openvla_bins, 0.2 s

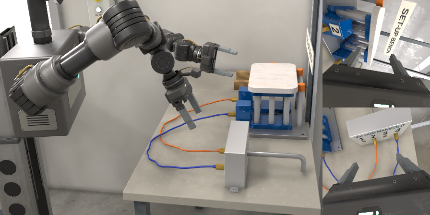R 106 30 1445, 49 83 25, -22 40 -89, 110. L 273 -169 1770, 89 30 -36, 10 -87 -48, 81. Base. Camera 771, -6 -92 -40

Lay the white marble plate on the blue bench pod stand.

128 128 128 128 128 128 255 117 104 144 137 135 149 255 128 128 128
